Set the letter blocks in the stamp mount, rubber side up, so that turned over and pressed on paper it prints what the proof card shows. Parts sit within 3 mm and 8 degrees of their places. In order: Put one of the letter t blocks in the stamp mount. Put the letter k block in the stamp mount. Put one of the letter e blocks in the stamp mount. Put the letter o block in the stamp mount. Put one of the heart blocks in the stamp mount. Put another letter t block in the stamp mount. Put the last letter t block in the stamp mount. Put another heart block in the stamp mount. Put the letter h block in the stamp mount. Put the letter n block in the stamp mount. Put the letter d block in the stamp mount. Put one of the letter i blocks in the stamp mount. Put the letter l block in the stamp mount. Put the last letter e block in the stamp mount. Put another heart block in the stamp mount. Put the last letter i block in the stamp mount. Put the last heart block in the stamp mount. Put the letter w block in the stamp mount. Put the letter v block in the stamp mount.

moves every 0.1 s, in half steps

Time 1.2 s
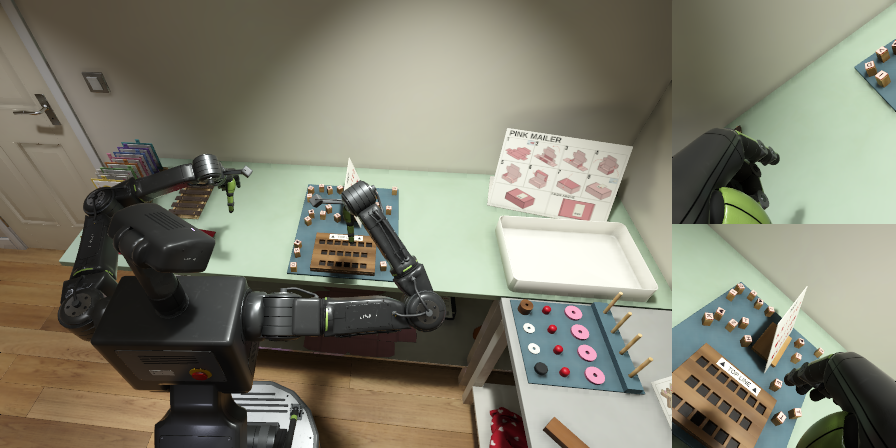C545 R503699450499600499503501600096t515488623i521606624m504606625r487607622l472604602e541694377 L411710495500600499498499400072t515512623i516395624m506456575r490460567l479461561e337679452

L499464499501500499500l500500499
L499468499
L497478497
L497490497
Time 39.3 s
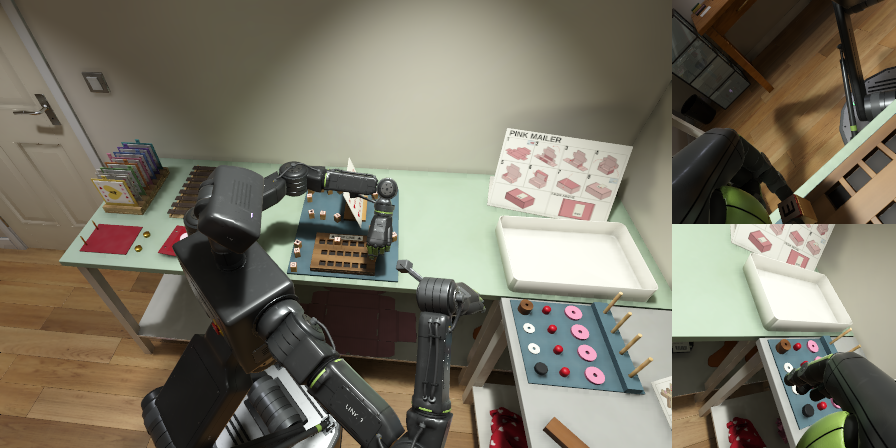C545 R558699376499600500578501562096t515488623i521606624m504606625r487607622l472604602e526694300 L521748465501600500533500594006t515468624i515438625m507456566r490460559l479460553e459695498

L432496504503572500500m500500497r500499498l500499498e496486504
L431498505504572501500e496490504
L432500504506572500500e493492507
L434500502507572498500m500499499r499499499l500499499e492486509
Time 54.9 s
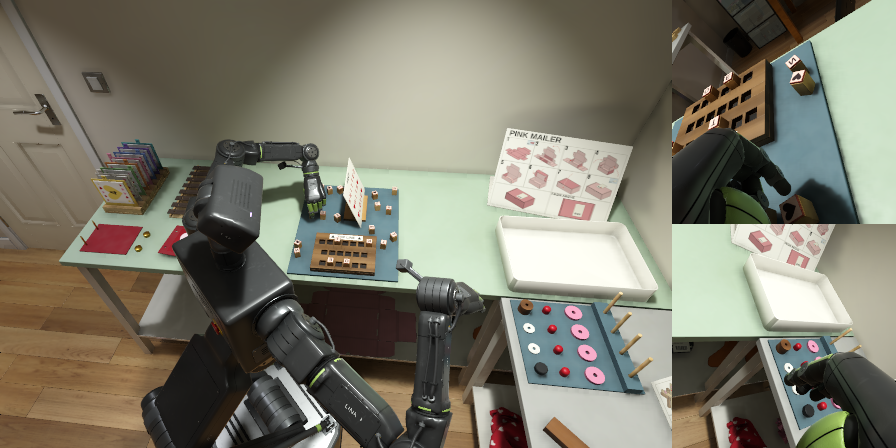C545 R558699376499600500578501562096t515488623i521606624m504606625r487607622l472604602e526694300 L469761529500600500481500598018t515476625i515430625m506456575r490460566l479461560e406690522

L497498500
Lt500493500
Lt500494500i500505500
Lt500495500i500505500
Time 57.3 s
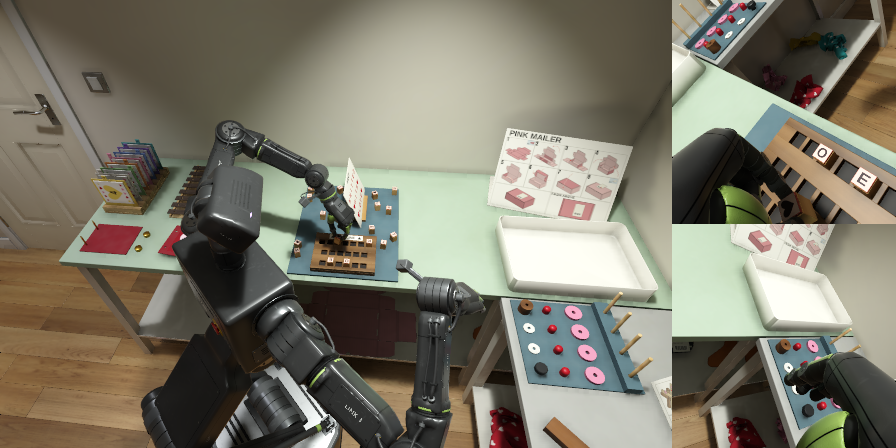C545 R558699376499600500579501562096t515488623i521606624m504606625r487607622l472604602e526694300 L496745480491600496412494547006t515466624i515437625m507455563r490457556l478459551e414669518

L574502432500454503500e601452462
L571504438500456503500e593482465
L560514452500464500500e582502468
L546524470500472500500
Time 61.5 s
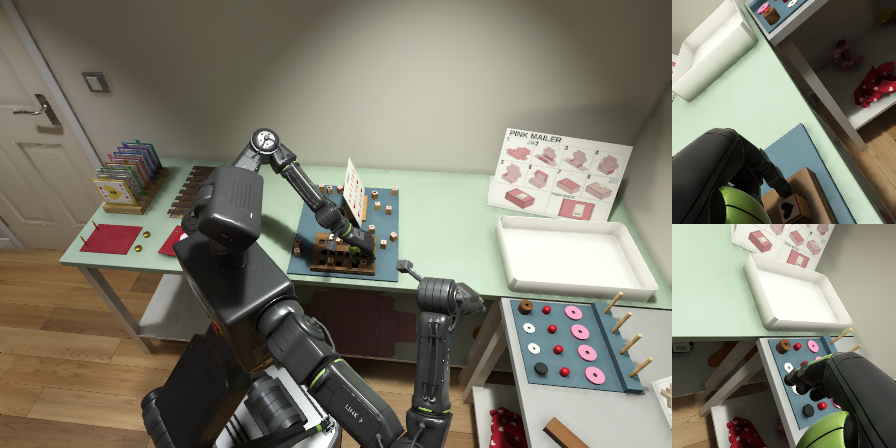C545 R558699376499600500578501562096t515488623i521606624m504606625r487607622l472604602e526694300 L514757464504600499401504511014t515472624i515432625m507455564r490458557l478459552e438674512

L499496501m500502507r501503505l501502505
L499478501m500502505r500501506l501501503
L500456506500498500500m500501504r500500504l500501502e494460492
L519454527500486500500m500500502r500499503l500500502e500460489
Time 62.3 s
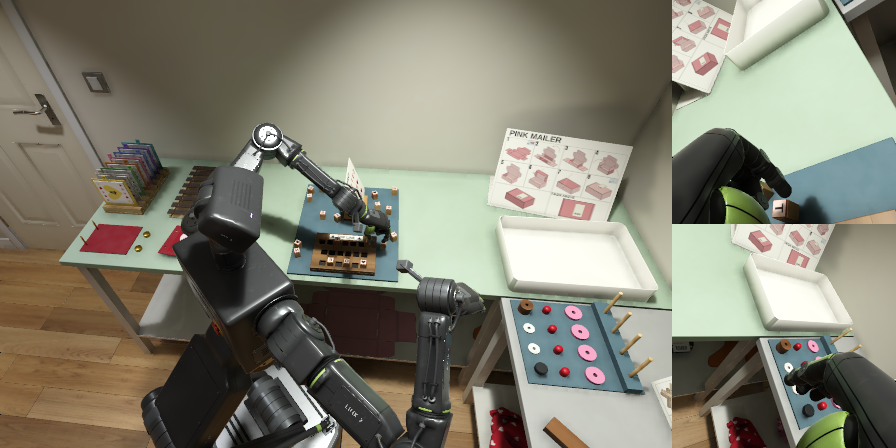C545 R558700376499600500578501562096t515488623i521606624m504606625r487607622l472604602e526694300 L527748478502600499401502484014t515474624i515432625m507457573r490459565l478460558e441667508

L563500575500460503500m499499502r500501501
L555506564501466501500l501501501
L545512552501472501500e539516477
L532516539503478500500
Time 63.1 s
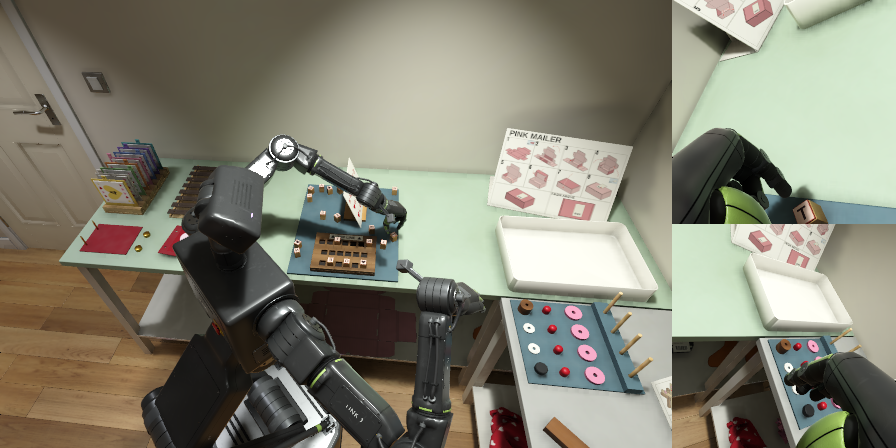C545 R558699376499600500578501562096t515488623i521606624m504606625r487607622l472604602e526694300 L543753496500600500412500452014t515474624i515432625m506456574r490460566l479461560e453674502

hold
hold
hold
L500504503
L503512506499500501500
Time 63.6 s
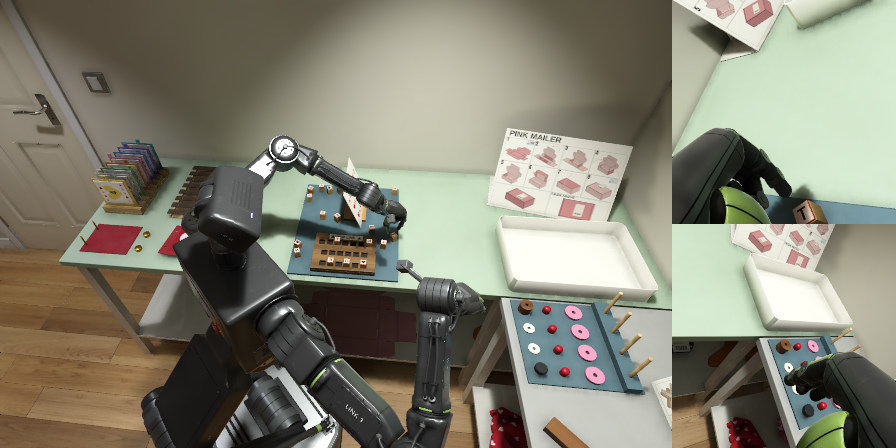C545 R558699376499600500578501562096t515488623i521606624m504606625r487607622l472604602e526694300 L543753497500600500412500452014t515474624i515432625m506456574r490460566l479461560e453674502

L501522504
L499528501
L497526500
L497520500
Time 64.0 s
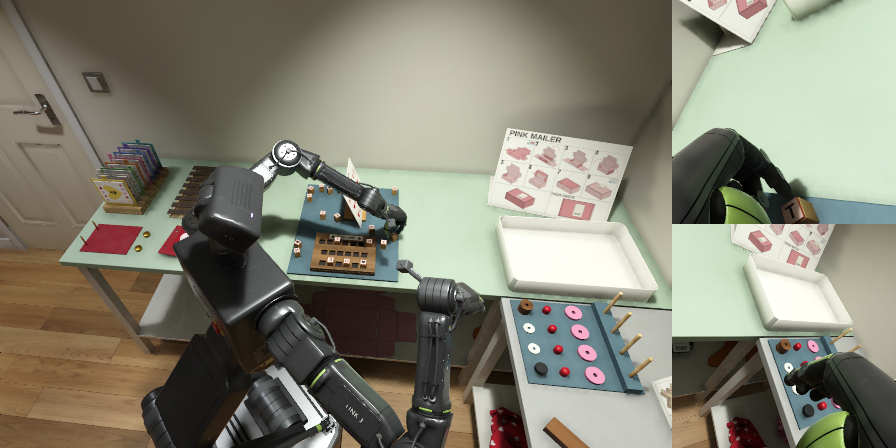C545 R558699376499600500578501562096t515488623i521606624m504606625r487607622l472604602e526694300 L544760497499600500412499452014t515474624i515432625m506456574r490460566l479461560e454678502

L497512500
hold
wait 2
Lt501495500i500504500
hold
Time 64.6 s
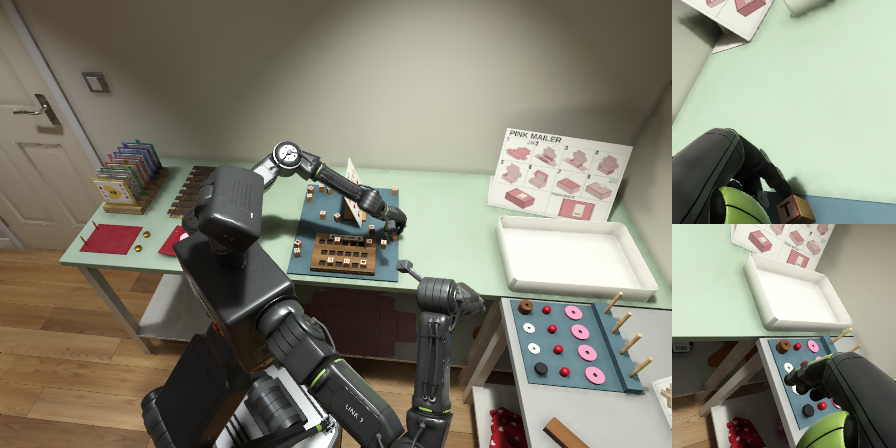C545 R558699376499600500578501562096t515488623i521606624m504606625r487607622l472604602e526694300 L544761497499600500412499452013t515473624i515433625m506456574r490460566l479461560e455679502

Lt500495500i500504500
Lt500496500i500505500
Lt500498500i500503500
Lt500496499i500505499m500500499
Lt501490497i501510497m500500497r500500497l500500498
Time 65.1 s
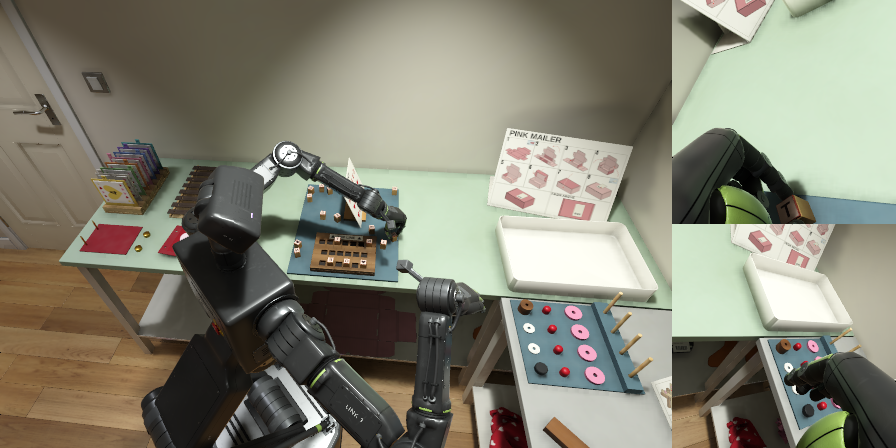C545 R558699376499600500578501562096t515488623i521606624m504606625r487607622l472604602e526694300 L544761497500600500412499452007t515469625i515437626m506456574r490460566l479461560e455679502

Lt501486495i502514495l501500497
L497484500m500500497r500500497
L497462500t501485495i502515495m500500497r500500497l501499497
L487442499499492499500i502514496m500500497r500500497e487460502
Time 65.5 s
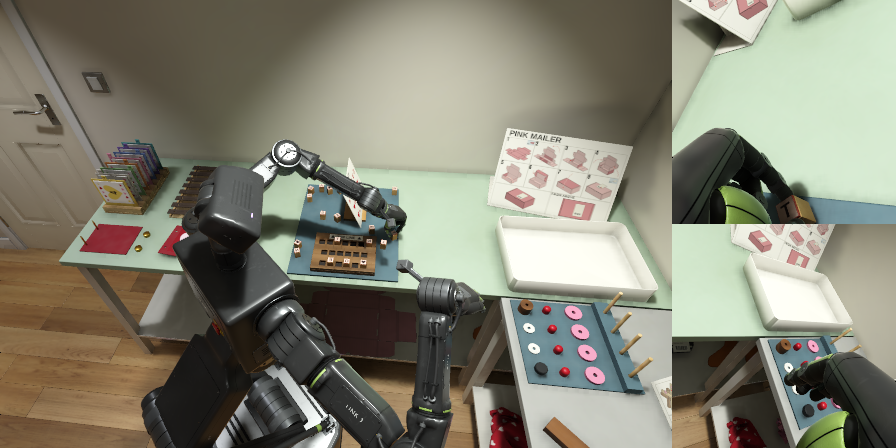C545 R558699376499600500578501562096t515488623i521606624m504606625r487607622l472604602e526694300 L544757497500600500412500452006t515468624i515438625m506456571r490460563l479461556e454677502

L466432495496480499500m500500497r500500497l500500498e475446506
L442440491493466499500m500500497r500500497l500500498e465446510
L419458488493452499500e461452512
L406478487493444499500m500500497r500499497l500499498e463464512
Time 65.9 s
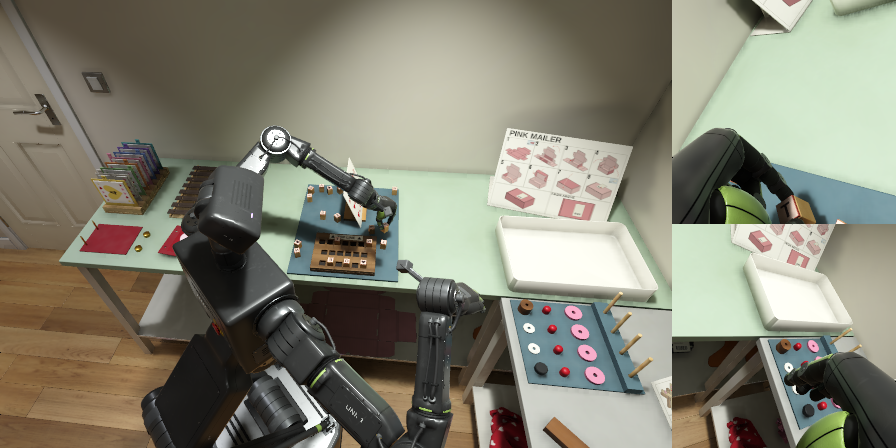C545 R558699376499600500578501562096t515488623i521606624m504606625r487607622l472604602e526694300 L532745495502600496426498432006t515468624i515438626m506456567r490460559l479460554e447666504

L404492487492442500500e469474509
L406500487492442500500m500500497l500499498e473478507
L409502487493444499500e482486505
L418504487494450500500t502485496m500499498r500499499l500499499e485490504
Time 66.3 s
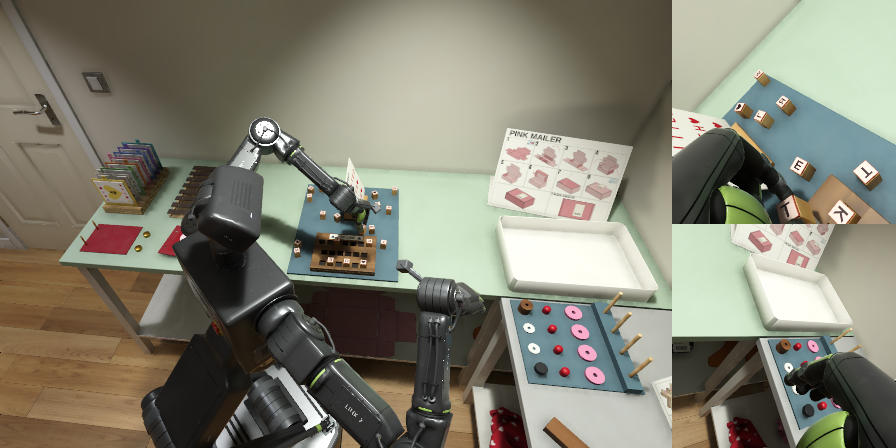C545 R558699376499600500579501562096t515488623i521606624m504606625r487607622l472604602e526694300 L513745492506599491461494408006t515468624i515438626m506456564r490460557l478459552e440661507

L429508490494458503500
L445512491496466501500
L462516493497476500500m500500499r499498499
L476514496499486501500
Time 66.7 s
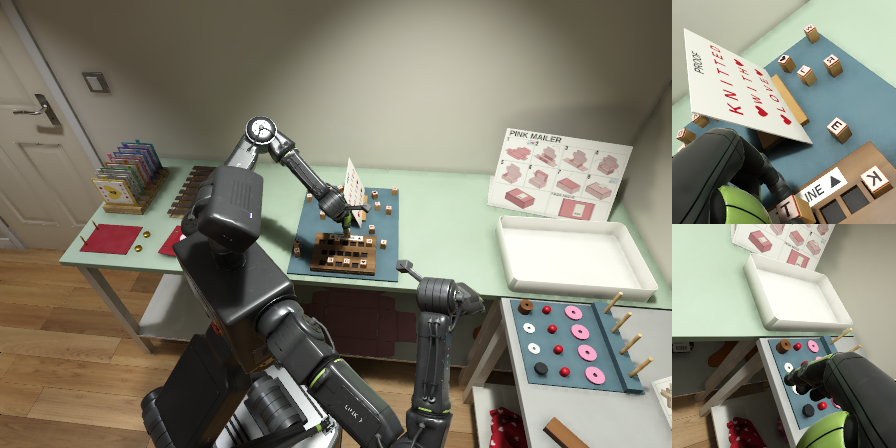C545 R558699376499600500578501562096t515488623i521606624m504606625r487607622l472604602e526694300 L501747490509599490486492401006t515467624i515438626m506455563r490458556l478458551e438661508

L487506499
hold
hold
hold
L499500501
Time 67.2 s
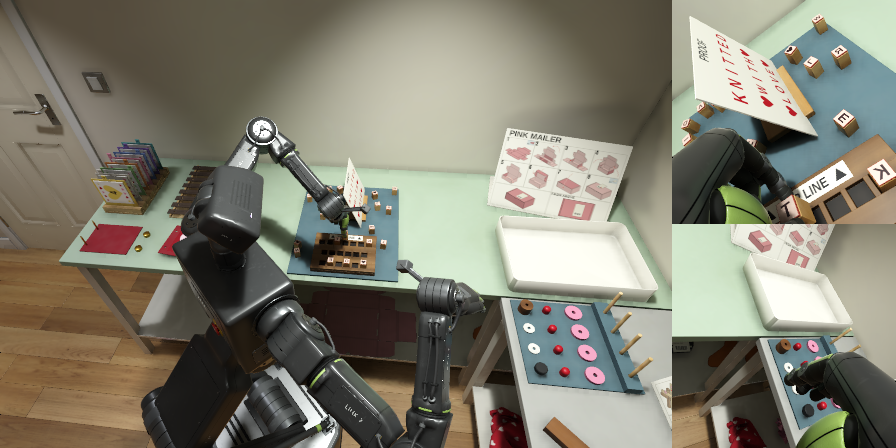C545 R558699376499600500578501562096t515488623i521606624m504606625r487607622l472604602e526694300 L500748490508599490488491401006t515467624i515438626m506455562r490457556l478458551e438661508

L500506500
L499510499
L499510499
L497510500
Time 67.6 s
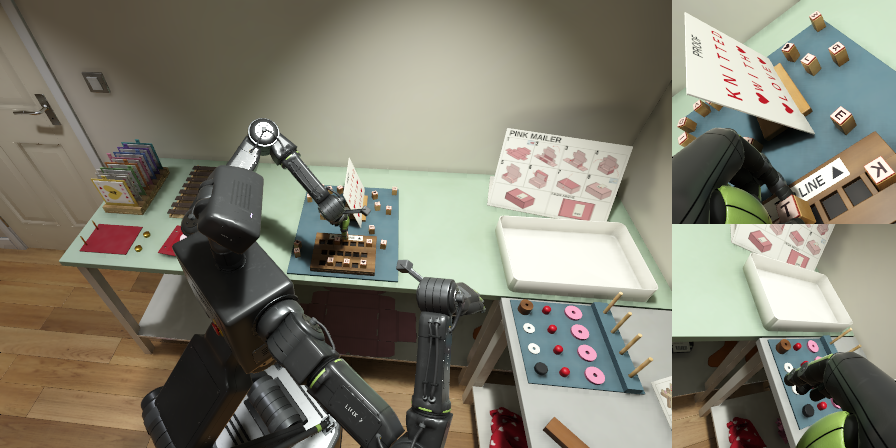C545 R558699376499600500578501562096t515488623i521606624m504606625r487607622l472604602e526694300 L500751489508599490488491401006t515467624i515438626m506455562r490457556l478458551e439663508

L497510500
L499510501
L499508501503500500500
L499508499
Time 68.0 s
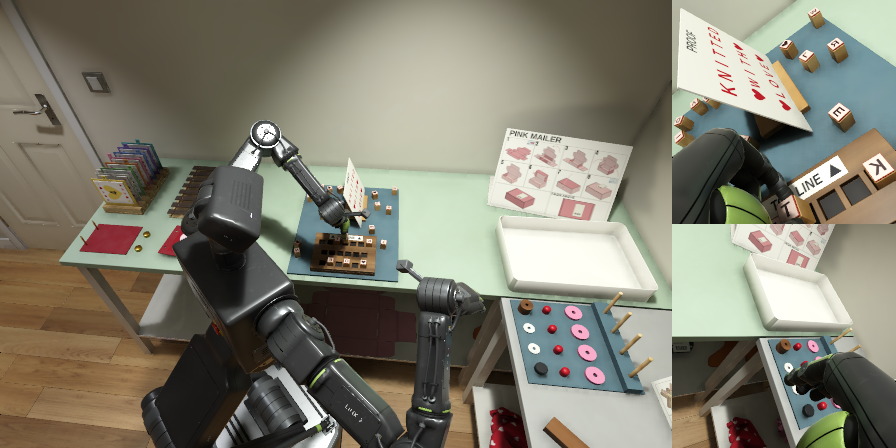C545 R558699376499600500578501562096t515488623i521606624m504606625r487607622l472604602e526694300 L500753490508599491488492401006t515467624i515438626m506455562r490457556l478458551e440664508

L499510499
L497510500e501514504
L497508500e497518509
L497504500e497518509
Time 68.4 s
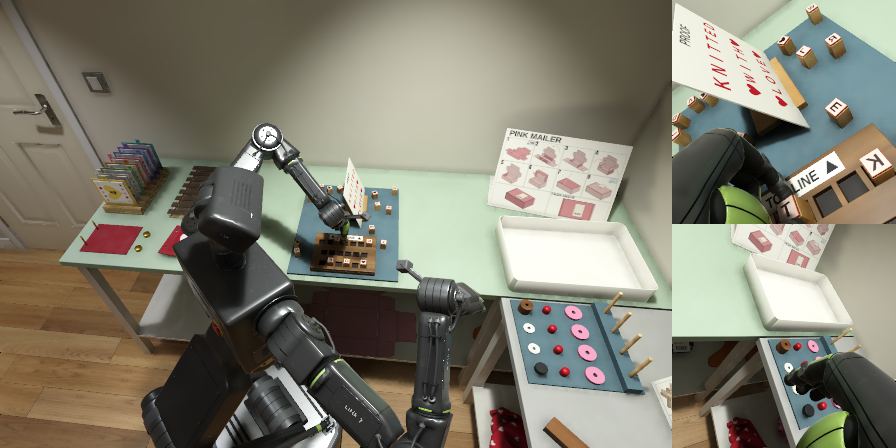C545 R558699376499600500578501562096t515488623i521606624m504606625r487607622l472604602e526694300 L500755489508599491488492401006t515467624i515438626m506455562r490457556l478458551e441667508

L496502504
L496502504501500501500
L499504499509500508500
L503506494516500513500
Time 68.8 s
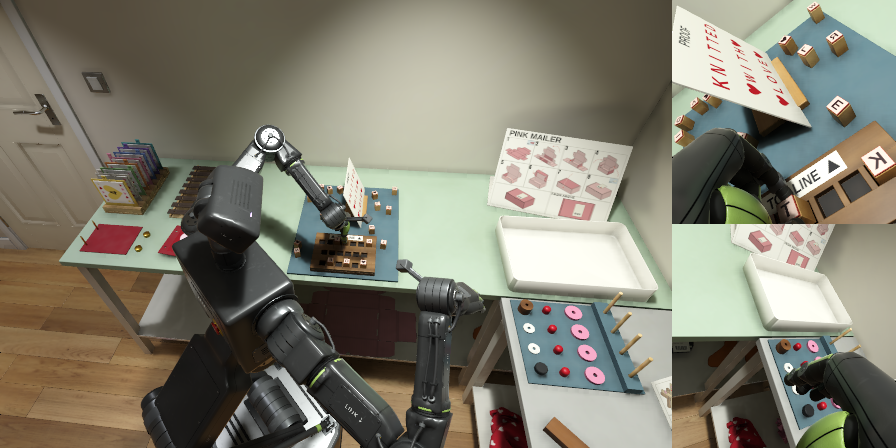C545 R558699376499600500578501562096t515488623i521606624m504606625r487607622l472604602e526694300 L500756490504600496488496401006t515467624i515438626m506455562r490457556l478458551e443669508

L503508494513500510500
L501508496507500504500
L499506499504500501500
hold
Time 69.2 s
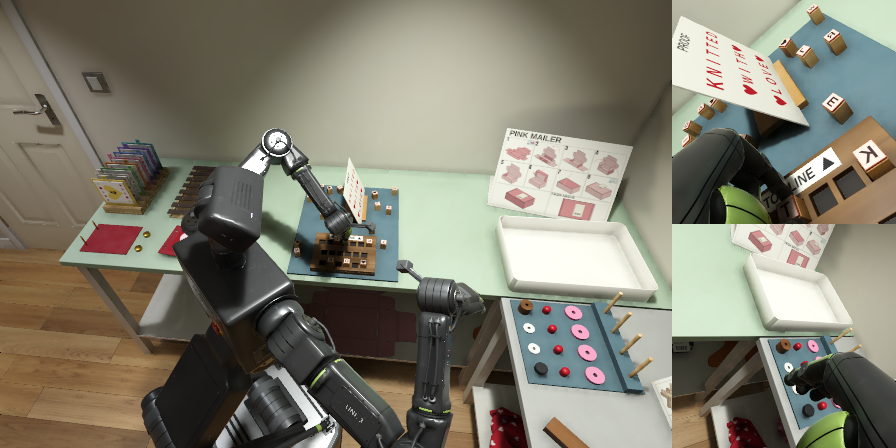C545 R558699376499600500578501562096t515488623i521606624m504606625r487607622l472604602e526694300 L500758489500600502488502401006t515467624i515438626m506455562r490457556l478458551e448670505

hold
L497500500
Lt501488497i502513496
Lt500495499i501505499
Lt500501500i500499500
Lt500503500i500497500
Lt500505500i499496500
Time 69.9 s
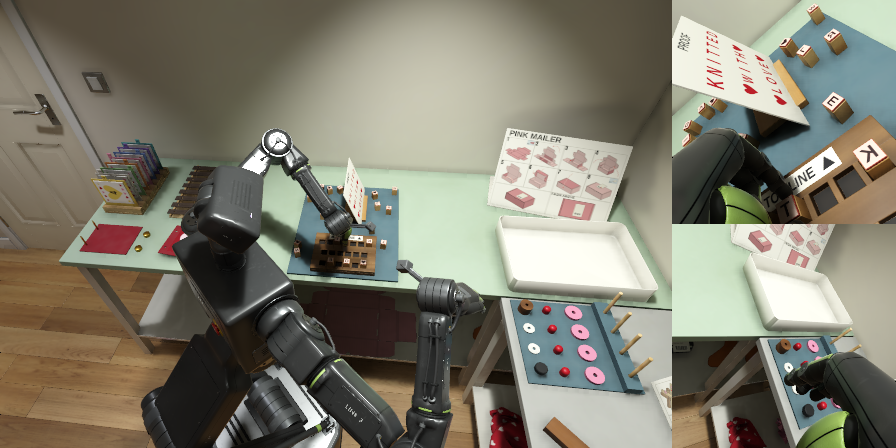C545 R558699376499600500578501562096t515488623i521606624m504606625r487607622l472604602e526694300 L500758489500600501488501401010t515470625i515435626m506455562r490457556l478458551e448670505

Lt500506500i499495500m500501504r500501504l501502502
Lt500504500i500497500l501503503
Lm500501508r500502507l500502505
Lm500500505
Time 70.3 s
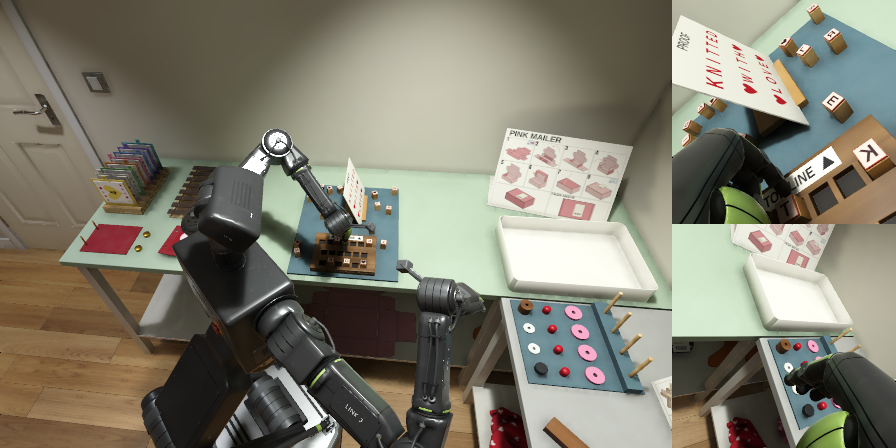C545 R558699376499600500578501562096t515488623i521606624m504606625r487607622l472604602e526694300 L500758489500600501488501401016t515474625i515432626m506456567r490459560l479461554e448670505

Lm500500503r500500504l500500502
L499496501m500500502r500500502l501500502
L499478501m500500502r500500502
L500456500m500500502l501500502
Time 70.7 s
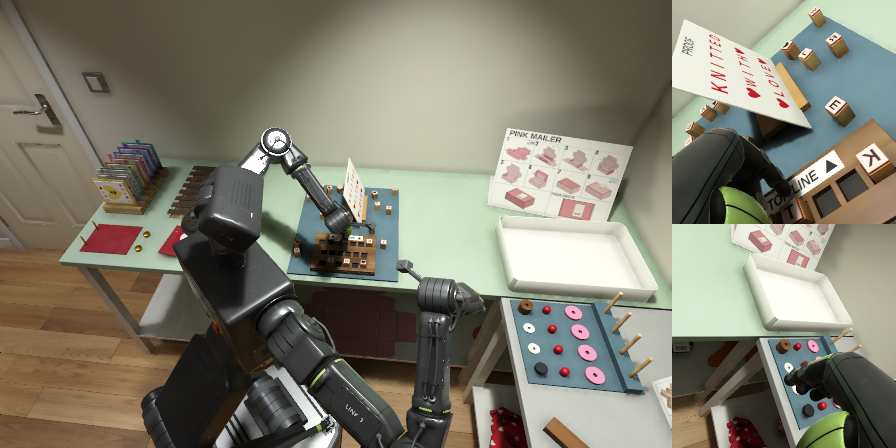C545 R558699376499600500578501562096t515488623i521606624m504606625r487607622l472604602e526694300 L501757489500600502488502401016t515474625i515431626m506456571r490459564l479461557e448669505

L531452497499506501500m500500502r500500502l500500502
L573462496499512501500m500500502e528486474
L602478493497514500500m500500502
L610492493499514499500e553536468
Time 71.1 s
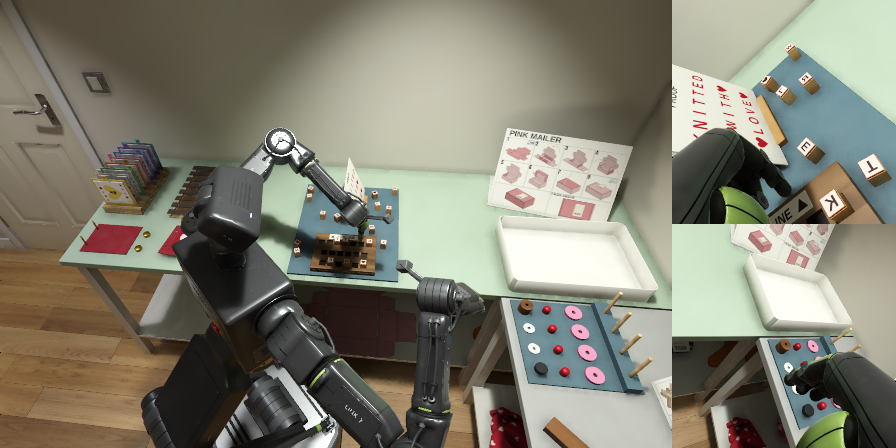C545 R558699376499600500578501562096t515488623i521606624m504606625r487607622l472604602e526694300 L518749488499600500480500402015t515474625i515432626m506457573r490459566l478461559e452666500

L598504494499514499500e549548472
L579510496499512499500
L554516496499508499500
L530524498
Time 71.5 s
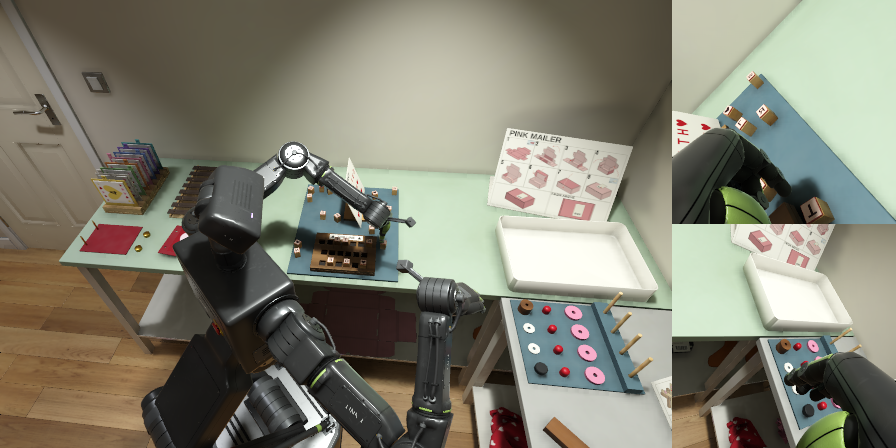C545 R558699376499600500578501562096t515488623i521606624m504606625r487607622l472604602e526694300 L533752487499600499473499404015t515474625i515432626m506457574r490459566l478461559e461674494

L511518500501502499500
L501506501
hold
hold
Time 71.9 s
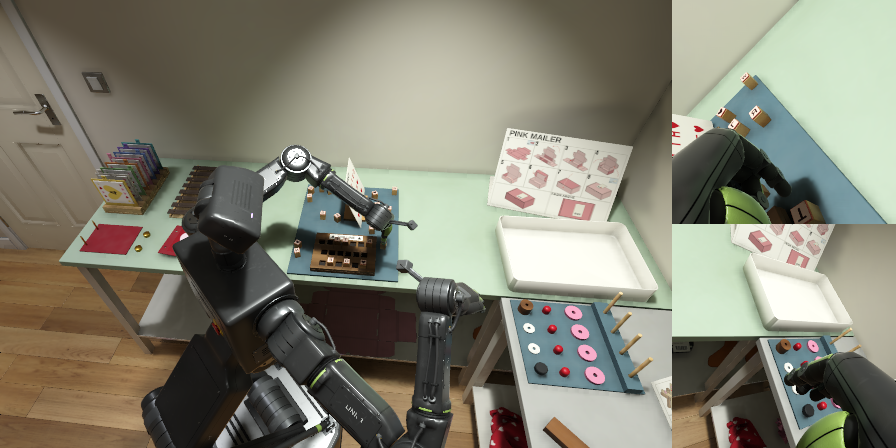C545 R558699376499600500578501562096t515488623i521606624m504606625r487607622l472604602e526694300 L535753487499600500472500404015t515474625i515432626m506457574r490459566l478461559e463677493

L493506504t500502500i500499500
L492512509500500497500
L493520507
L497526503
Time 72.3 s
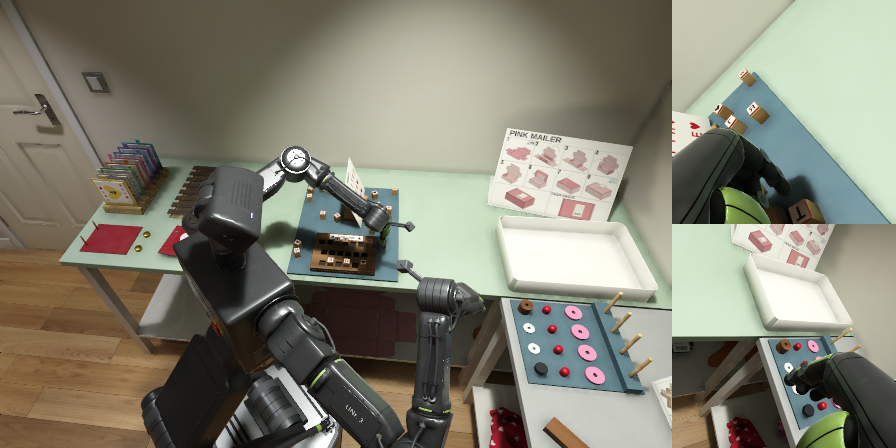C545 R558699376499600500578501562096t515488623i521606624m504606625r487607622l472604602e526694300 L534757488500600500472500404018t515476625i515431626m506457574r490459566l478461559e462678494

L497526500e503530503
L497520500e501532504
hold
hold
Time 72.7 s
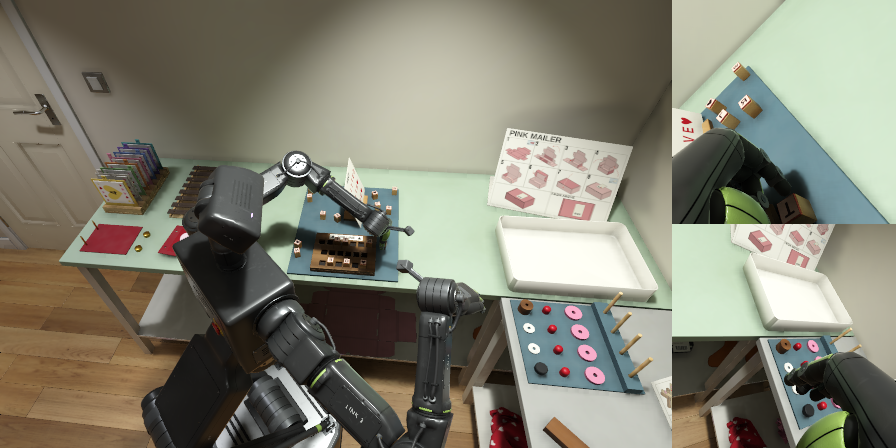C545 R558699376499600500578501562096t515488623i521606624m504606625r487607622l472604602e526694300 L534761488500600500472500404018t515476625i515431626m506457574r490459566l478461559e462683495

L497498500
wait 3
Lt501494500i500507500
hold
Lt500494500i500507500
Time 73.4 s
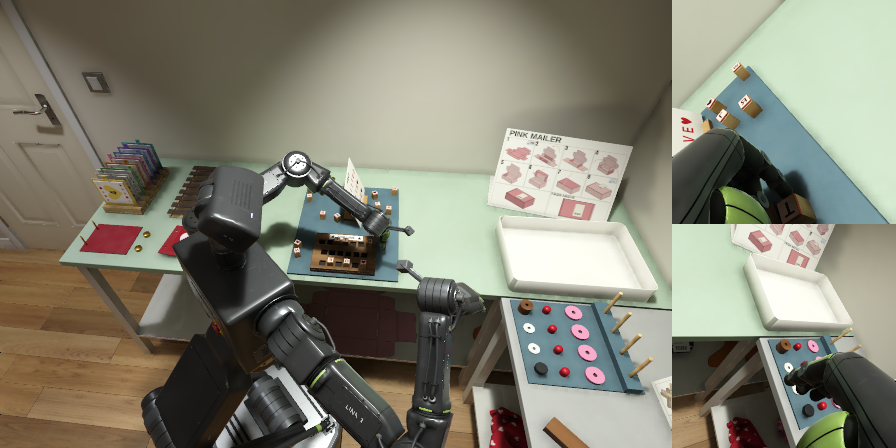C545 R558699376499600500578501562096t515488623i521606624m504606625r487607622l472604602e526694300 L534761488500600500472500404012t515472625i515435626m506457574r490459566l478461559e462683495

Lt500495500i501508500
Lt500496500i501507500
Lt500497499i500505498
Lt501492497i501510496m500500498r500500498l501499499
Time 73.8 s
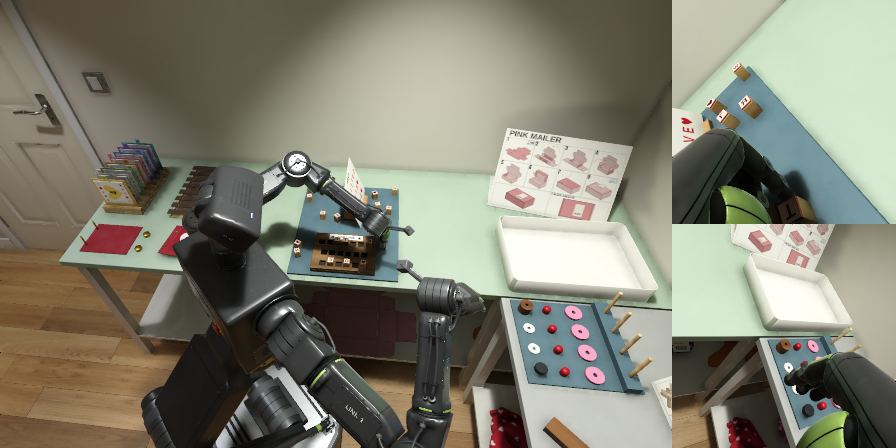C545 R558699376499600500578501562096t515488623i521606624m504606625r487607622l472604602e526694300 L534761488500600500472500404008t515471625i516439627m506456574r490459566l478461559e462683495

Lt501486495i502514494m500500497r500500497l501500497
Lt501484495l501499497
Li502514495m500500497r500500497
L497484500m500500497r500500497l501500498
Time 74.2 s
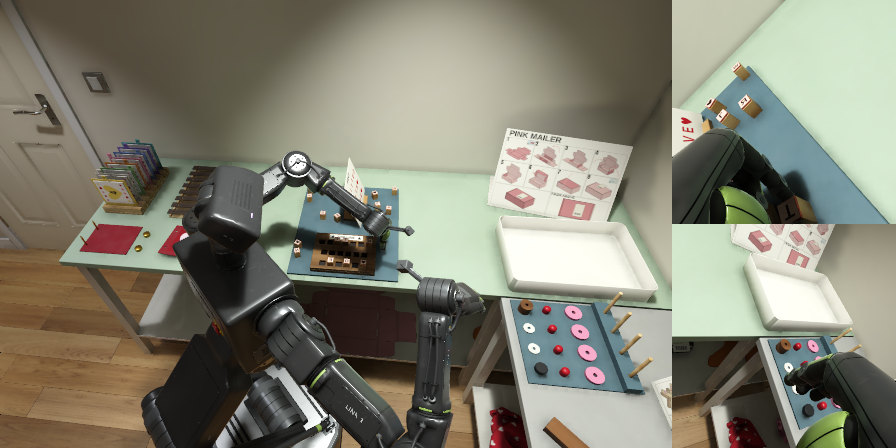C545 R558699376499600500578501562096t515488623i521606624m504606625r487607622l472604602e526694300 L534761488500600500472500404007t515470624i516440625m506456571r490459563l479460556e462683495

L497460500t502485496m500500497l500500498
L494438500500506500500m500500497r500500497l500500498
L490428499500518500500
L482438496501536499500m500500497r500499497l500499498
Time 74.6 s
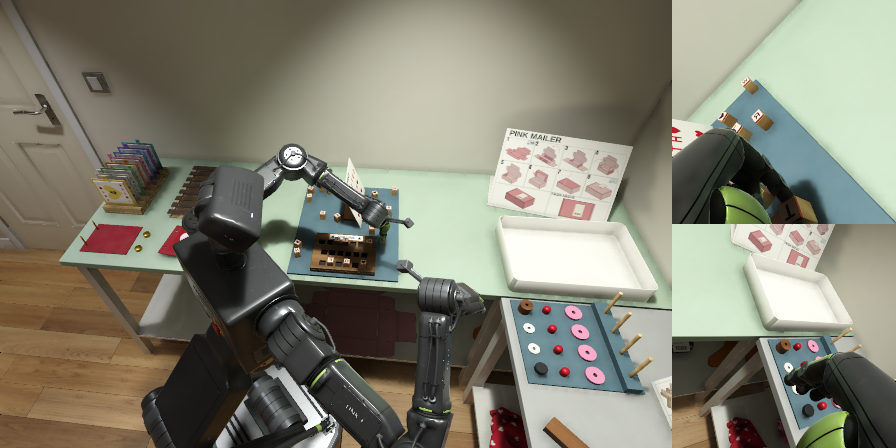C545 R558699376499600500578501562096t515488623i521606624m504606625r487607622l472604602e526694300 L533750488500600500467500406007t515470624i516440625m507456567r490459560l479460554e459677498

L472464495501556499500e445462539
L466484492500568500500m500500497r500499497l500499498
L465494491500572500500
L466496492500572500500
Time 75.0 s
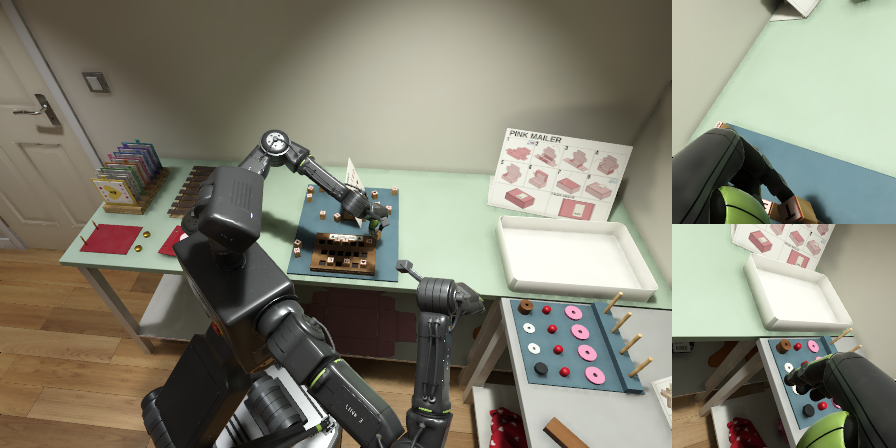C545 R558699376499600500578501562096t515488623i521606624m504606625r487607622l472604602e526694300 L527745486501600500427501432007t515470624i516440625m507456564r490458557l478459552e445672507

L466498492500572500500m500499498r500499499l500499499e433498538
L466498492500572500500e437496531
L466498492499572501500e444496523
L466500492497572503500
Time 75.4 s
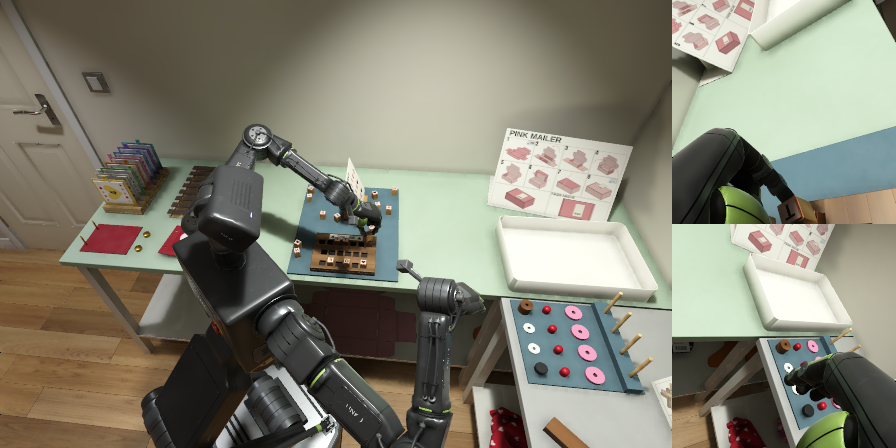C545 R558699376499600500578501562096t515488623i521606624m504606625r487607622l472604602e527695300 L520745484500600500402500480007t515470624i516440625m507455562r490457556l478458551e432671514

L469498492499570501500
L470498493500566503500
L470498493500564503500
L472498492500564503500e479550516
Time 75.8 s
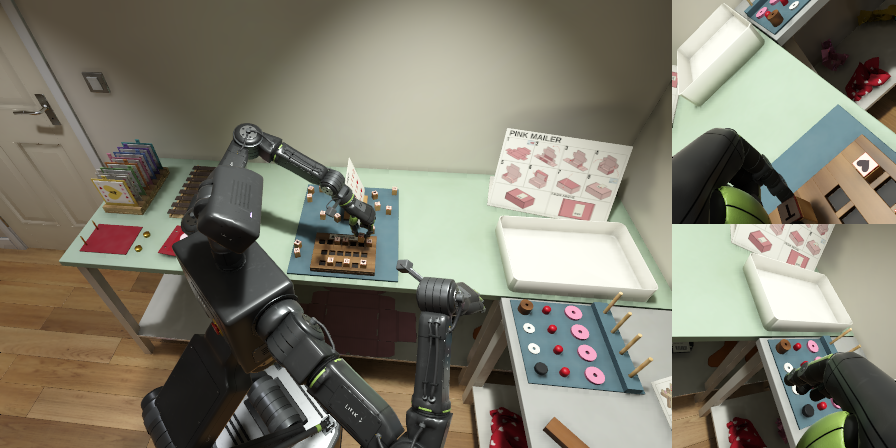C545 R558699376499600500578501562096t515488623i521606624m504606625r487607622l472604602e526695300 L513745483498600500404499529007t515470624i516440625m507455562r490457556l478458551e424673517

L467498491500568503500
L466498492500572506500
L466498492500574506500
L466498489500574506500
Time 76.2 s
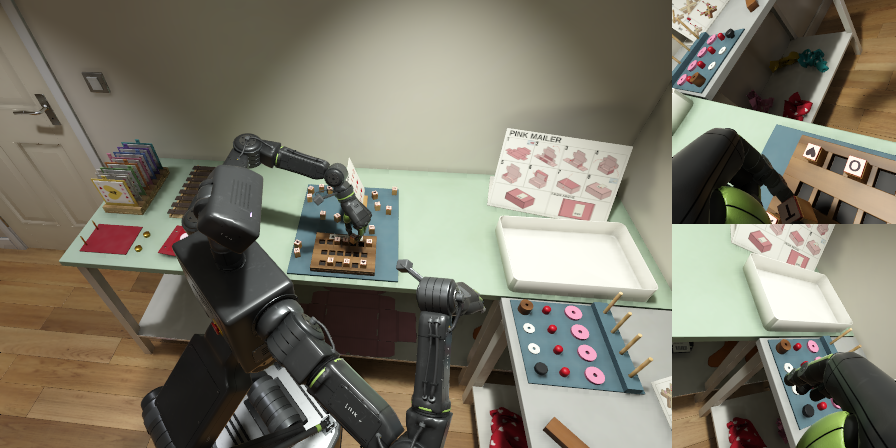C545 R558699376499600500578501562096t515488623i521606624m504606625r487607622l472604602e527695300 L507745481495600502432496573007t515470624i516440625m507455562r490457556l478458551e423684519

L466500489500574506500e530516493
L467502491502572507500e535510490
L467504491502570507500e541508487
L470508491503564506500e538506487
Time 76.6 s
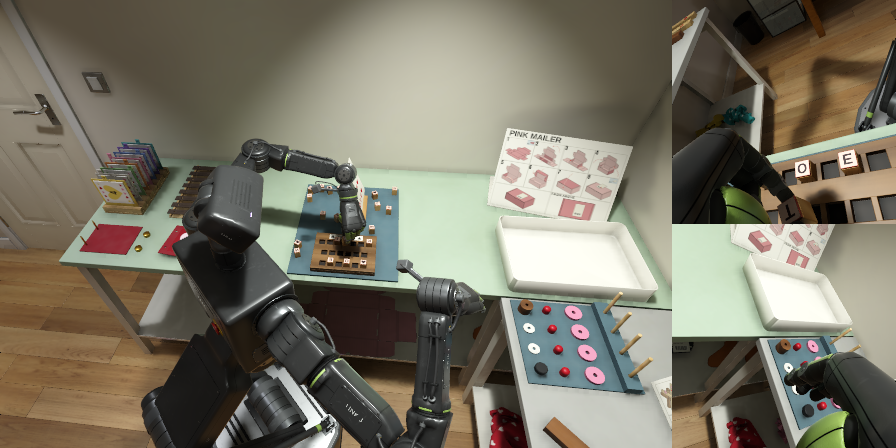C545 R558699376499600500578501562096t515488623i521606624m504606625r487607622l472604602e527695300 L500746479492600505480493598007t515470624i516440625m507455562r490457556l478458551e430687517

L474514492503554506500e532506487
L480522495503542506500
L487530499503524503500
L494534500
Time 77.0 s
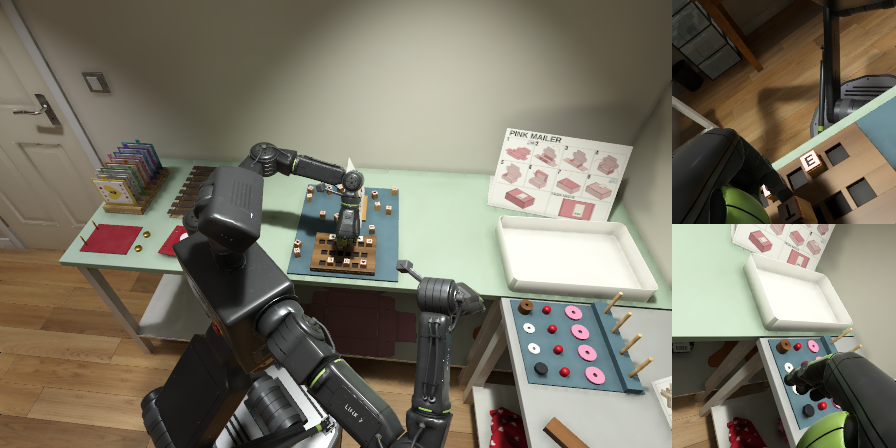C545 R558700376499600500578501562096t515488623i521606624m504606625r487607622l472604602e526694300 L496749478492599510511491599007t515470624i516440625m507455562r490457556l478458551e436689515

L497522500500500500500
L497506500
hold
hold
hold
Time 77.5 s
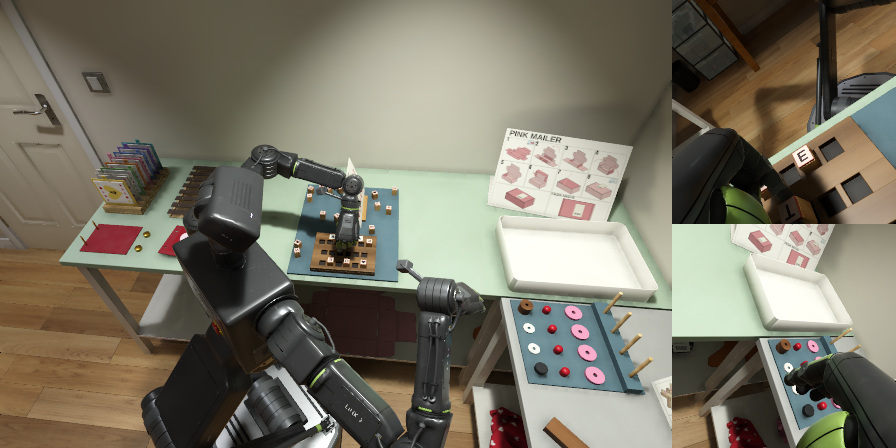C545 R558699376499600500578501562096t515488623i521606624m504606625r487607622l472604602e526694300 L496753478492599510512491599007t515470624i516440625m507455562r490457556l478458551e436691515

L497502500500498497500
L496508499501496496500
L494508497501498496500
L497506500
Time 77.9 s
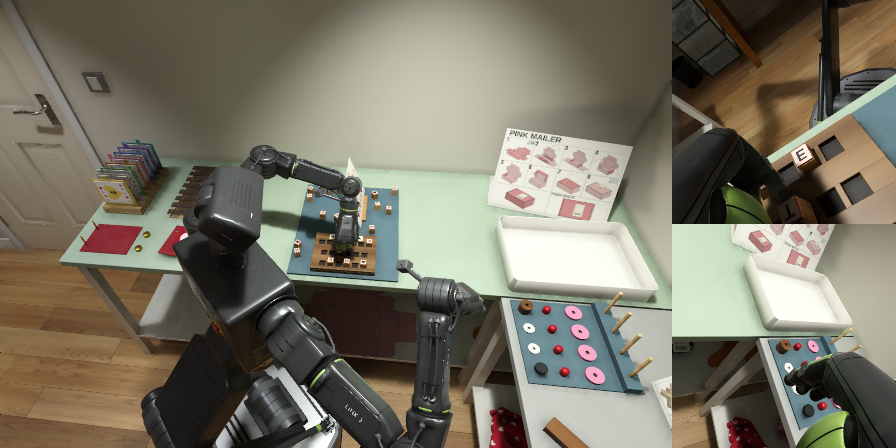C545 R558699376499600500578501562096t515488623i521606624m504606625r487607622l472604602e526694300 L495755477494599511510490599007t515470624i516440625m507455562r490457556l478458551e435691515

L499502499
L501502496
L497504500493500493500
L493506507484500487500
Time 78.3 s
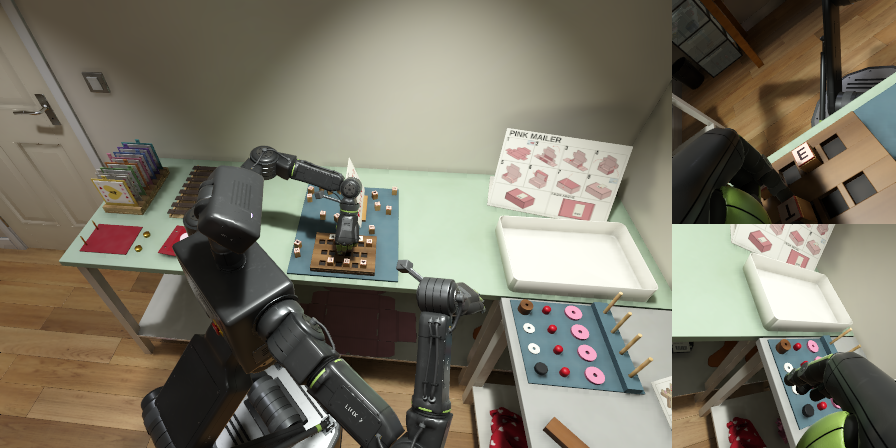C545 R558699376499600500578501562096t515488623i521606624m504606625r487607622l472604602e526694300 L496756477496600509510492599007t515470624i516440625m507455562r490457556l478458551e434693516

L493508507486500489500
L496508504491500494500
L496506501497500497500
L497502500499500499500
